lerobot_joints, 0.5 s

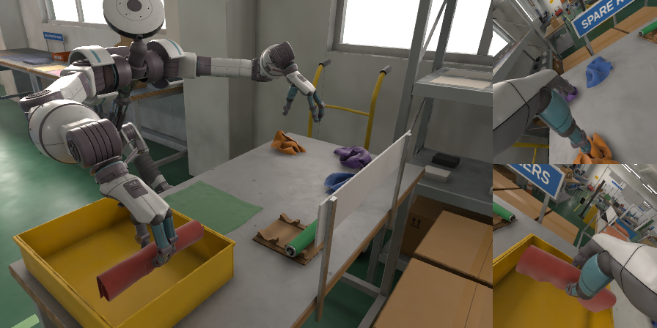R joints 119 47 -76 40 86 -56 -9, 998 -611 988, 7 0 -100, 100 0 7, 35, tips 21 25 154, 30 81 155, 5 81 155. L joints 111 52 -65 102 59 -85 50, 823 263 1042, -1 0 -100, -100 -7 1, 119, tips 22 14 152, 30 -130 154, 6 -130 154. Torso joints 370. Base. Camera 1516 -961 1465, -56 71 -42, 78 62 1
{"right_j1.pos": 118.8, "right_j2.pos": 46.9, "right_j3.pos": -75.9, "right_j4.pos": 39.9, "right_j5.pos": 85.6, "right_j6.pos": -55.5, "right_j7.pos": -9.5, "right_grip.pos": 30, "right_thumb_x.pos": 21.1, "right_thumb_y.pos": 25.4, "right_thumb_z.pos": 153.9, "right_index_x.pos": 30.4, "right_index_y.pos": 81.3, "right_index_z.pos": 155.2, "right_middle_x.pos": 5.5, "right_middle_y.pos": 80.9, "right_middle_z.pos": 155.2, "left_j1.pos": 111.5, "left_j2.pos": 51.9, "left_j3.pos": -64.7, "left_j4.pos": 102.3, "left_j5.pos": 58.8, "left_j6.pos": -84.5, "left_j7.pos": 49.6, "left_grip.pos": 100, "left_thumb_x.pos": 21.6, "left_thumb_y.pos": 13.5, "left_thumb_z.pos": 151.9, "left_index_x.pos": 29.9, "left_index_y.pos": -129.7, "left_index_z.pos": 153.6, "left_middle_x.pos": 5.8, "left_middle_y.pos": -130.2, "left_middle_z.pos": 154.5, "t1.pos": 369.9, "forward.pos": 0.0, "left.pos": 0.0, "turn_left.pos": 0.0}

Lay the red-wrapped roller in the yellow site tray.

{"right_j1.pos": 113.3, "right_j2.pos": 50.3, "right_j3.pos": -74.0, "right_j4.pos": 46.5, "right_j5.pos": 84.5, "right_j6.pos": -45.6, "right_j7.pos": -6.8, "right_grip.pos": 17, "right_thumb_x.pos": 23.5, "right_thumb_y.pos": 55.6, "right_thumb_z.pos": 146.7, "right_index_x.pos": 29.8, "right_index_y.pos": 64.1, "right_index_z.pos": 150.0, "right_middle_x.pos": 6.0, "right_middle_y.pos": 71.8, "right_middle_z.pos": 151.6, "left_j1.pos": 111.5, "left_j2.pos": 51.9, "left_j3.pos": -64.7, "left_j4.pos": 102.4, "left_j5.pos": 58.8, "left_j6.pos": -84.5, "left_j7.pos": 49.6, "left_grip.pos": 100, "left_thumb_x.pos": 21.6, "left_thumb_y.pos": 13.5, "left_thumb_z.pos": 151.9, "left_index_x.pos": 29.9, "left_index_y.pos": -129.7, "left_index_z.pos": 153.6, "left_middle_x.pos": 5.8, "left_middle_y.pos": -130.2, "left_middle_z.pos": 154.5, "t1.pos": 369.9, "forward.pos": -0.1, "left.pos": -0.1, "turn_left.pos": 0.0}
